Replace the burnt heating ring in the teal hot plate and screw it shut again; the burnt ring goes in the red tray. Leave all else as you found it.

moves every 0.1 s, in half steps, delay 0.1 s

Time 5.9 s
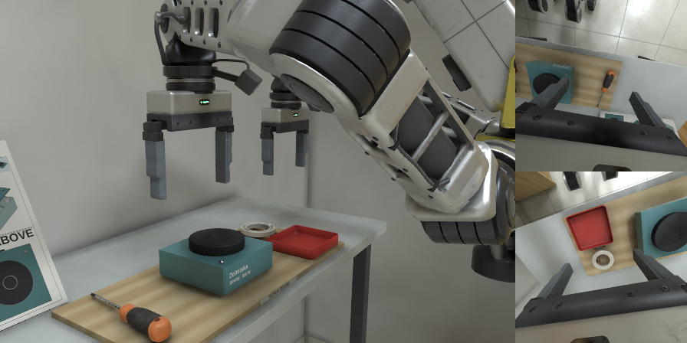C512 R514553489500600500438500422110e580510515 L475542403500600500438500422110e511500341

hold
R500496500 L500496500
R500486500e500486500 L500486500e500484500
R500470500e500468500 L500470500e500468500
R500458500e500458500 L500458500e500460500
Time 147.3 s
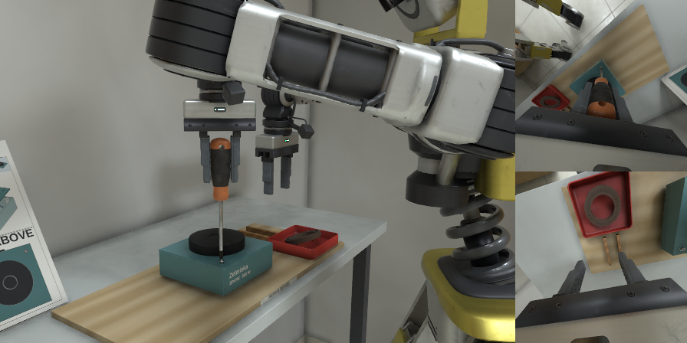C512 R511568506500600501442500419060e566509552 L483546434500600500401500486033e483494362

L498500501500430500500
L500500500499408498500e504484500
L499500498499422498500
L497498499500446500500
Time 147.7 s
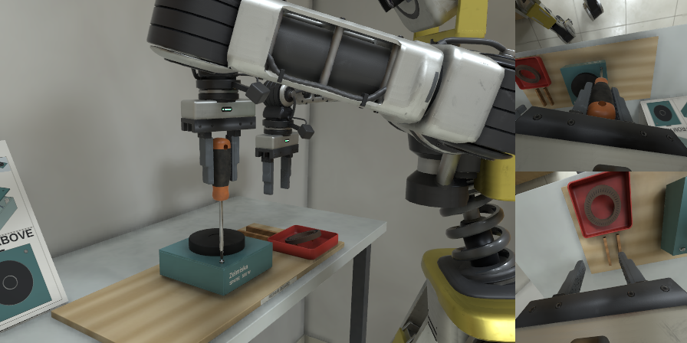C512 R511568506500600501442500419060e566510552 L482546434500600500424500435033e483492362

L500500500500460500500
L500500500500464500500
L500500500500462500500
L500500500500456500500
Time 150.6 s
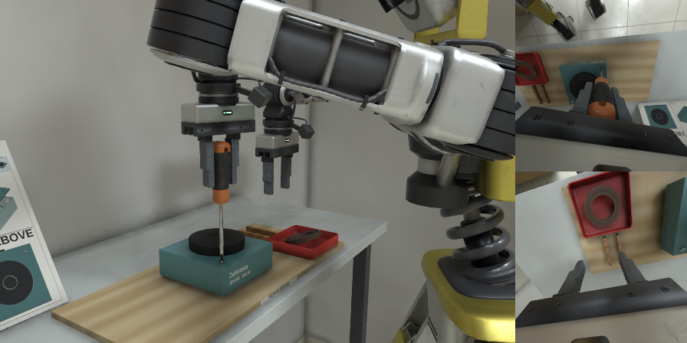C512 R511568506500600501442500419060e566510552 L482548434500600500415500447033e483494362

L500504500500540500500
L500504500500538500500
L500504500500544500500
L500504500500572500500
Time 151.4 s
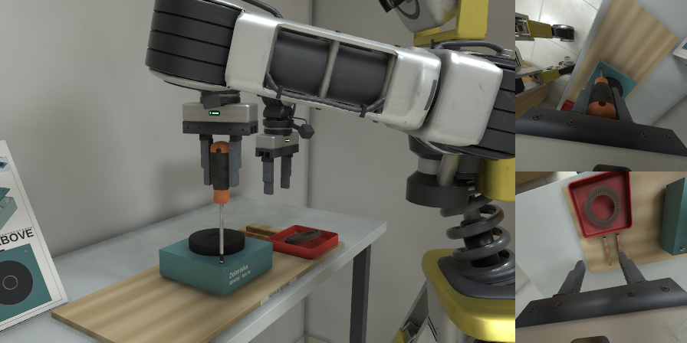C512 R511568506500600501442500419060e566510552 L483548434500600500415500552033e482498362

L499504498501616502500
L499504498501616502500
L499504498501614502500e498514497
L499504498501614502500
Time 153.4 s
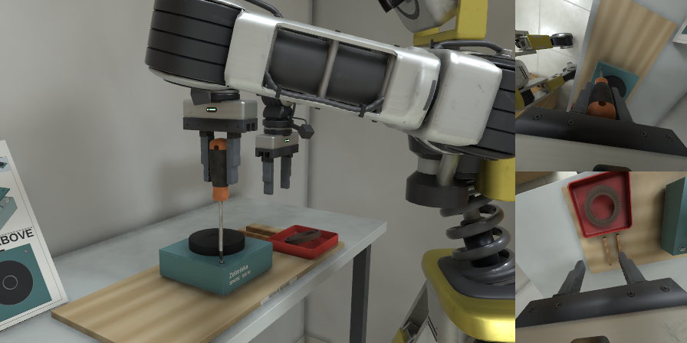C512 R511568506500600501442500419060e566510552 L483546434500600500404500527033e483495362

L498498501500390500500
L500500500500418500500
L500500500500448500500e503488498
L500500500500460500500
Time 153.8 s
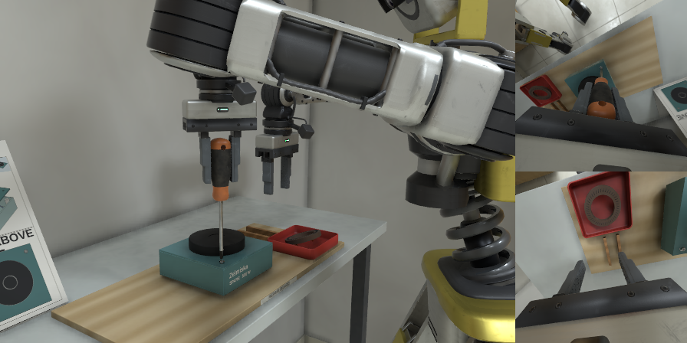C512 R511568506500600501442500419060e566510552 L483546434500600500406500465033e483493362

L499500498500462500500
L499500498500462500500
L500498500500458500500
L500498500500430500500
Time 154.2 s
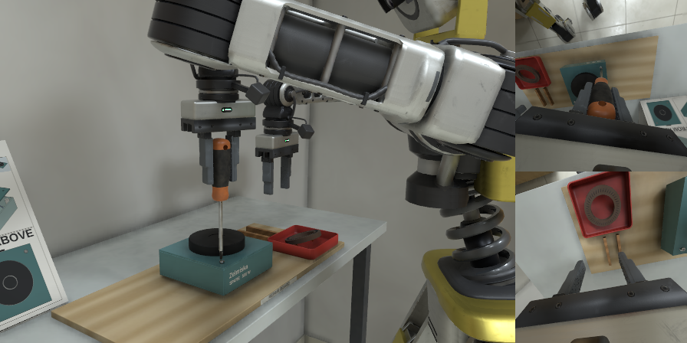C512 R511568506500600501442500419060e566510552 L482546434500600500421500438033e484491362

L497500499500402500500e506480501
L497500499500390500500
L499500498500386500500
L501500497500386500500e510476501
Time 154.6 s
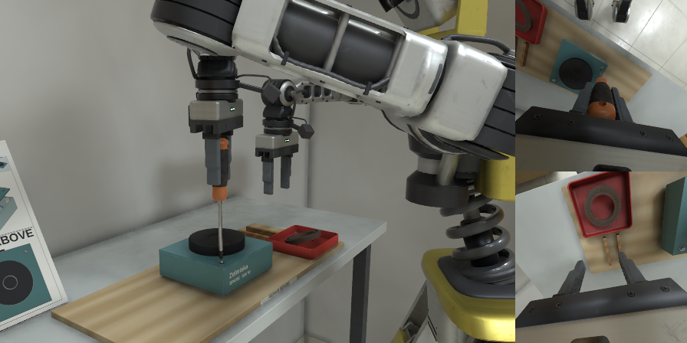C512 R511568506500600501442500419060e566510552 L482546434500600500490500401033e485487362

L501500497500386500500
L500498500500386500500
L500500500500394500500e509476503
L500508500500434500500
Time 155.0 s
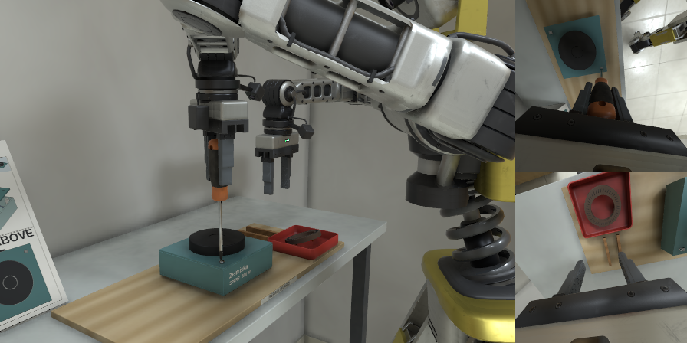C512 R511568506500600501442500419060e566510552 L482546433500600500568500426033e487482362

L502512499
L502510499
L498506501500500500500
hold
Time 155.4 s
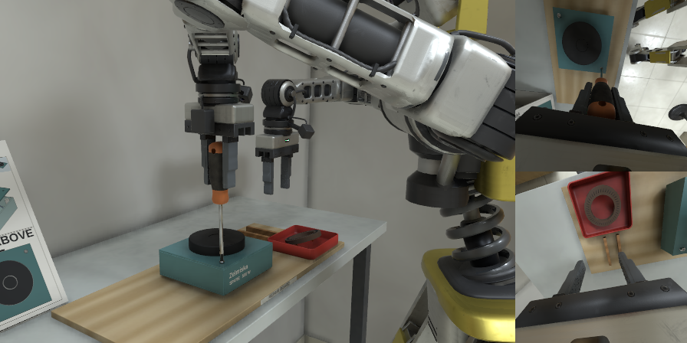C512 R511568506500600501442500419060e566510552 L482548433500600500575500433033e487482362

hold
L500504500501538502500
L498504501503578501500
L498504501502590499500e492520498
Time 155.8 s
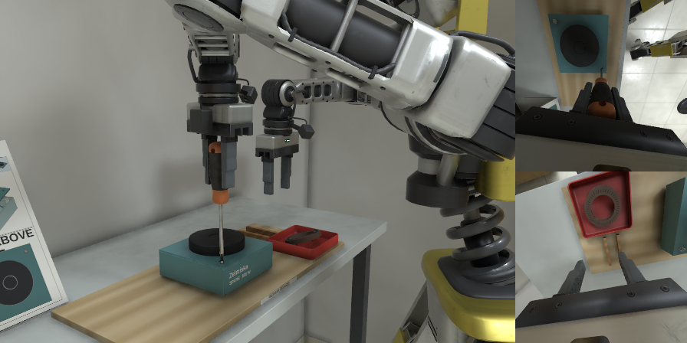C512 R511568506500600501442500419060e566510552 L482548433500600500553500415033e486484362

L498504501500590500500
L499504503500592500500
L498504501500592500500
L500504500502592499500e494516499
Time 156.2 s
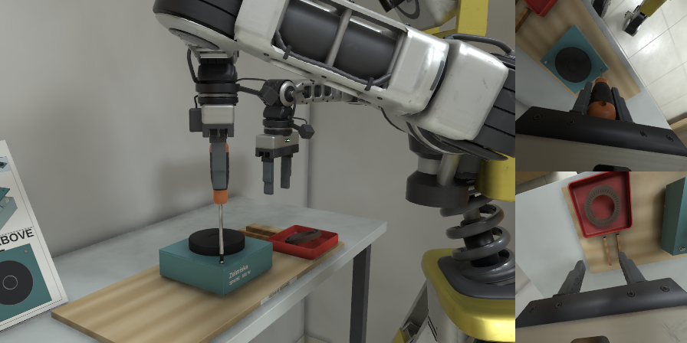C512 R511568506500600501442500419060e566510552 L482548434500600499489500401033e485488362

L500504500503592501500
L501504502501592502500
L501504502500592500500
L498504501500592500500e496514500
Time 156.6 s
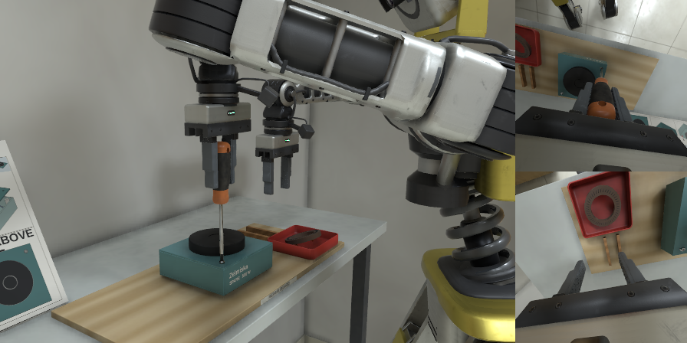C512 R511568506500600501442500419060e566510552 L482548434500600500428500430033e483491362

L500504500502592499500
L500504500503590501500
L500504500501592502500e497514499
L500504500500592500500
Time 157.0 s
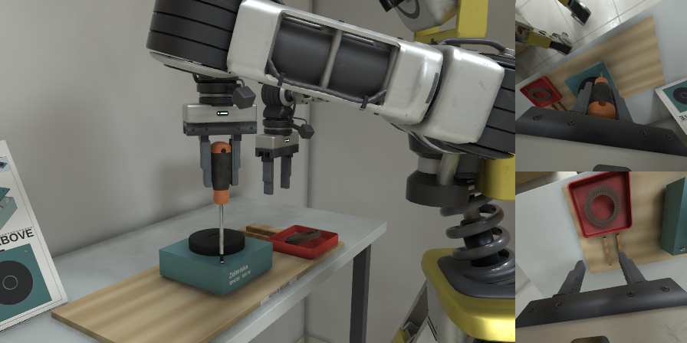C512 R511568505500600501442500419060e566510552 L483548434500600500400500491033e483494362

L500504500500592500500
L500504500503592501500e497512499
L500504500503592501500
L500504500503592501500
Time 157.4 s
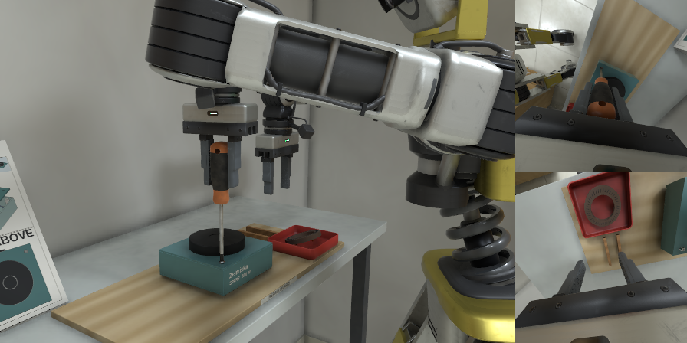C512 R511568505500600501442500419060e566510552 L483548434500600500417500556033e482497362

L500504500500592500500
L499504498502594499500e498512497
L499504498503594501500
L499504498503594501500
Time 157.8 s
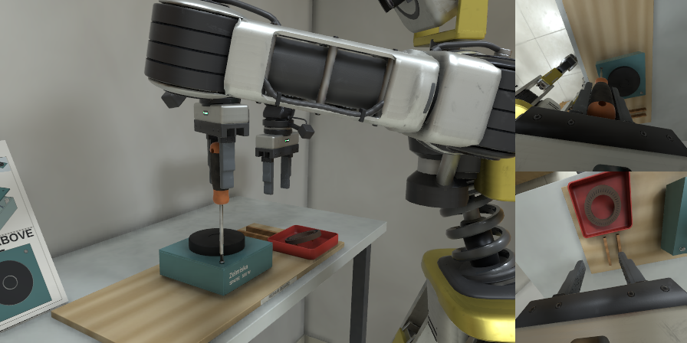C512 R511568506500600501442500419060e566510552 L483548433500600500469500595033e482499362

L500504500500592500500
L500504500500572500500e499506498
L500500500500476500500
hold
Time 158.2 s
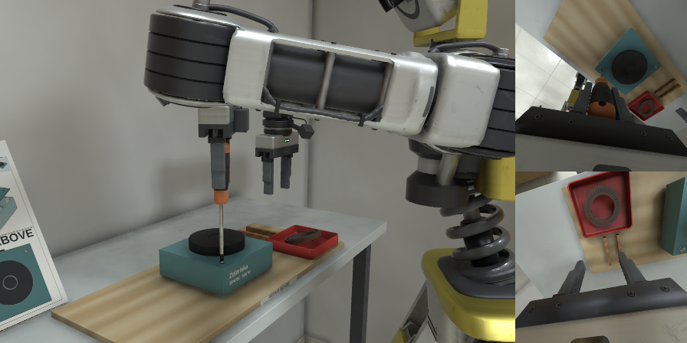C512 R511568506500600501442500419060e566510552 L483548433500600500498500600033e481500362

hold
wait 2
L500492500
L500482500500494500500
L499476503500476500500
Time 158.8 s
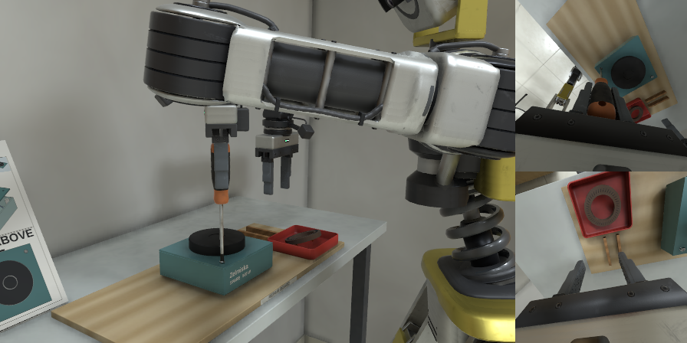C512 R511568506500600501442500419060e566510552 L483546433500600500489500599033e482499362

L498478508500454500500
L495476515500426500500
L497474521498406501500
L495482529498396501500e507470529
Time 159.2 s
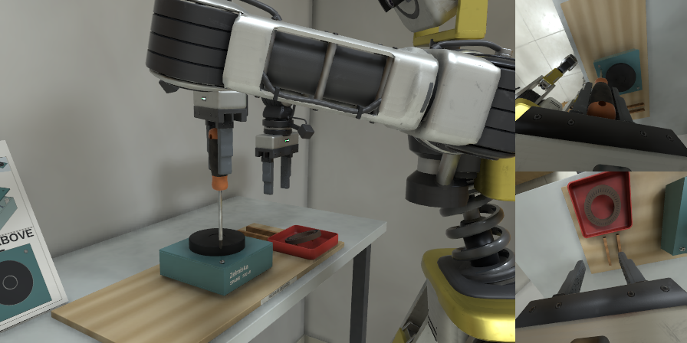C512 R511568506500600501442500419060e566510552 L482541436500600500441500581033e482495365

L492492536500394500500e507472533
L493496540500392500500e507480536
L493496540500392500500e506484539
L493496540500394500500e509482540
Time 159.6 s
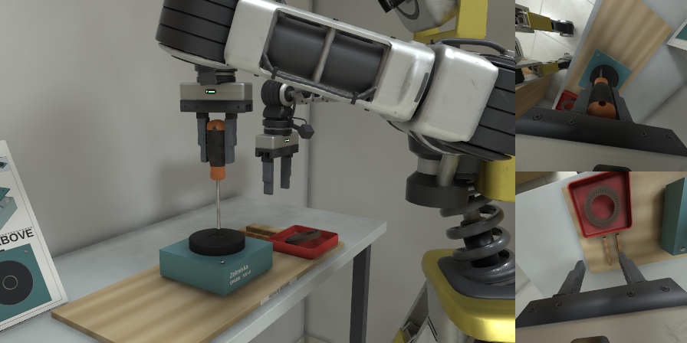C512 R511568506500600501442500419060e566510552 L481539445500600500401500512033e484490373

L493496540500394500500e510482538
L493498540500392500500e512484540
L493498540500392500500e512486540
L493500540500394500500e513486542
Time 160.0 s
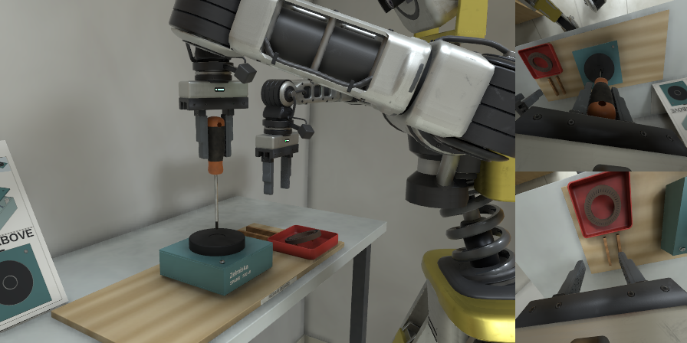C512 R511568506500600501442500419060e566510552 L479539454501600500424500435033e486487382

L493500540500394500500e514488541
L493502540500394500500e515490542
L493502540498394501500e518492543
L493502540498392501500e520494546
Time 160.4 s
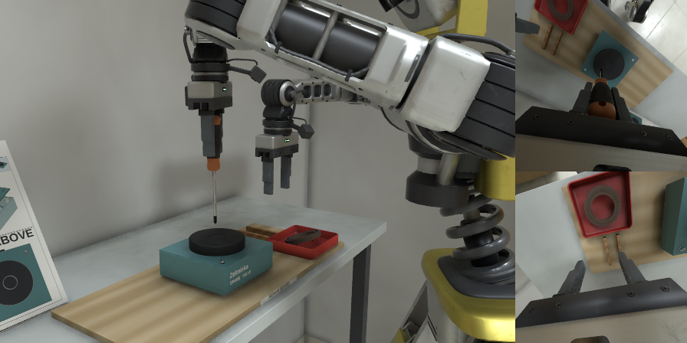C512 R511568506500600501442500419060e566509552 L477539463501600500494500400033e490485392

L493502540501392502500e521494544
L492504539501394502500
L493508538500398500500
L495510529500416500500
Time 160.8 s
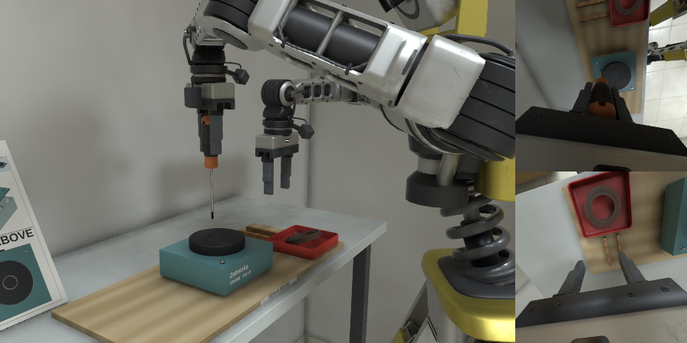C512 R511568506500600501442500419060e566510552 L476540471501600500568500427033e494485402

L497510518500440500500
L498506508500468500500
hold
hold
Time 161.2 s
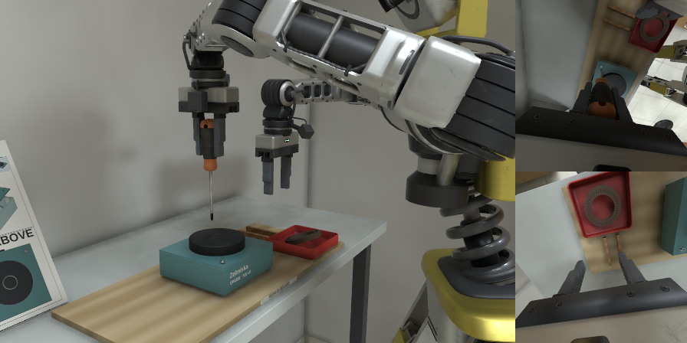C512 R511568506500600501442500419060e566510552 L475542474500600500586500449033e496486405

hold
L503508501500492500500
L504516502500486500500
L503518501500490500500e501498502
L500514500
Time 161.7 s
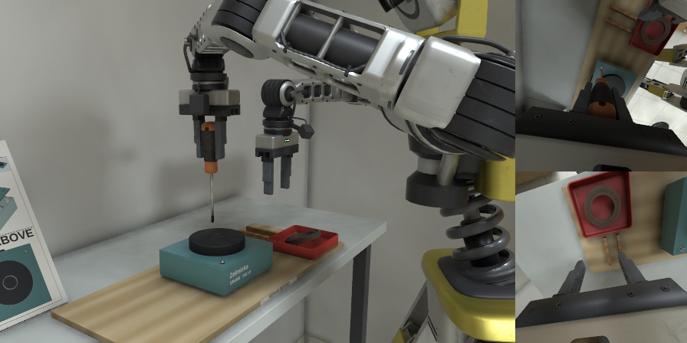C512 R511568506500600501442500419060e566510552 L476544474501600500589500455033e496486405

L500514500
L500516500501508502500
L500508500501548502500
L498506501500592500500
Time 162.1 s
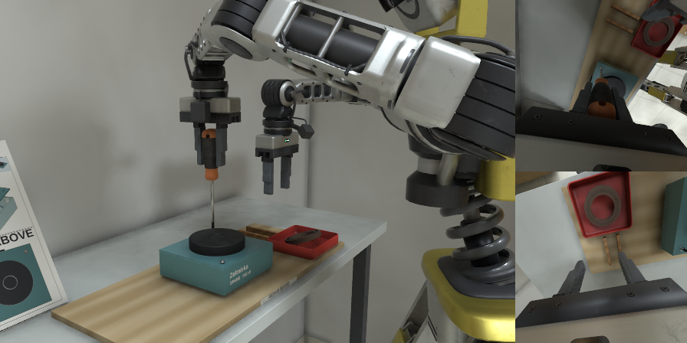C512 R511568506500600501442500419060e566510552 L476547474500600500586500449033e495487405

L497506502500610500500e495516503
L499506503500614500500
L499506503501616502500
L499506503501616502500e494512499
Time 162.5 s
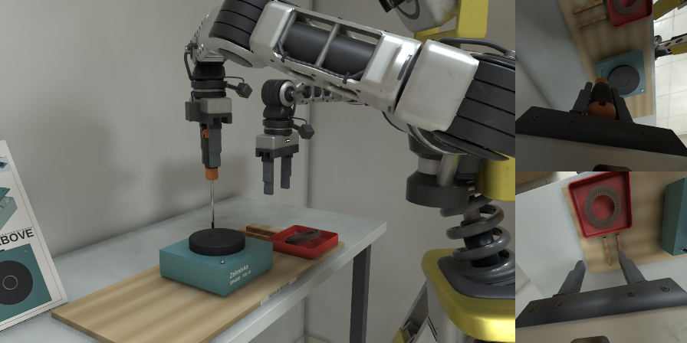C512 R511568505500600501442500419060e566510552 L476547474500600500521500402033e494491405

L499506503500616500500
L499504503500616500500
L501504502502614499500e496510498
L501504502502614499500
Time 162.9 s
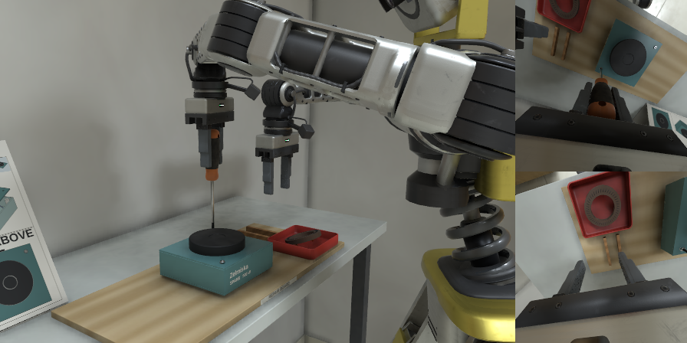C512 R511568506500600501442500419060e566510552 L476547475500600499439499421033e493493405

L501504502502616499500
L501504502502616499500e496508498
L503504501502616499500
L503504501503616501500
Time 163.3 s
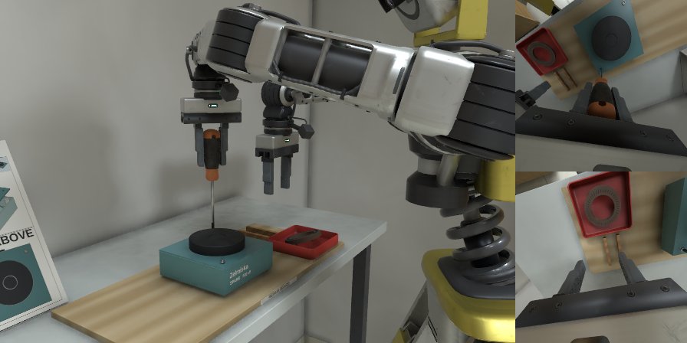C512 R511568506500600501442500419060e566510552 L476547475500600499400500496033e492495405

L503504501502616499500e495510496
L500504500502614499500
L502504499500614500500
L502504499500616500500e497506499
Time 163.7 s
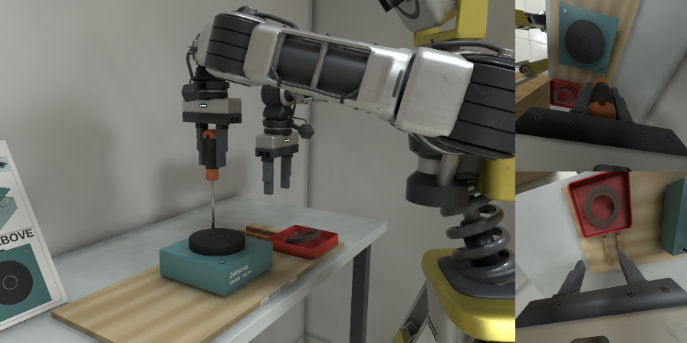C512 R511568506500600501442500419060e566510552 L476547475499600500432500574033e492497404

L500504500501616497500
L499504498501614497500
L502504499502614499500e496506500
L501502497500608500500
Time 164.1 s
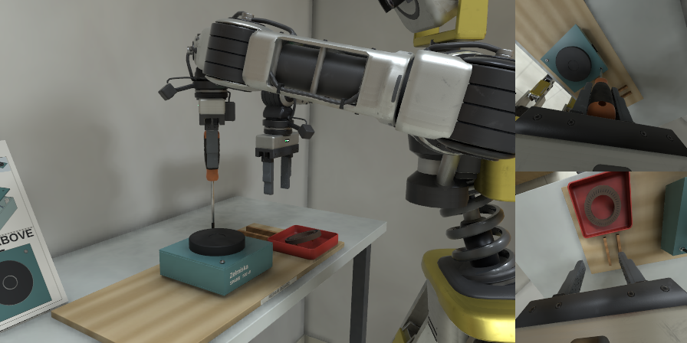C512 R511568506500600501442500419060e566510552 L476547474500600500512500599033e491498404

L500496500500568500500
L500490500499516498500
L500490500500456500500
L501494502500408500500e503488498
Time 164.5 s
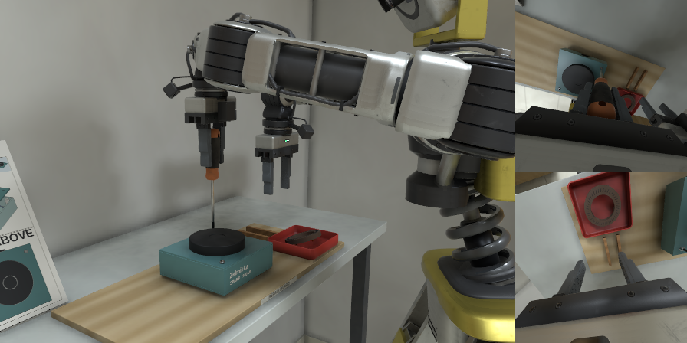C512 R511568506500600501442500419060e566510552 L476546474500600499545501590033e491498404

L500498500500390500500
L501500502500392500500
L501500502500418500500
L500500500500448500500
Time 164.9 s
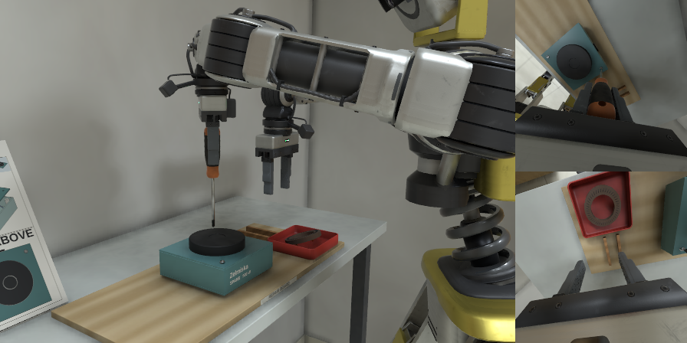C512 R511568506500600501442500419060e566510552 L476546475500600500469500595033e492497404

L500500500500460500500e502492499
L498500501500462500500
L500498500500462500500
L500498500500458500500
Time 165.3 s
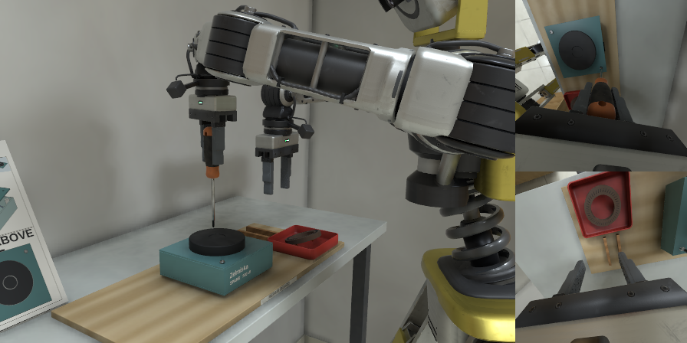C512 R511568506500600501442500419060e566510552 L476546475500600500440500580033e492496404

L498498501500432500500
L499500503500402500500e505490504
L498500501500388500500
L498500501500386500500
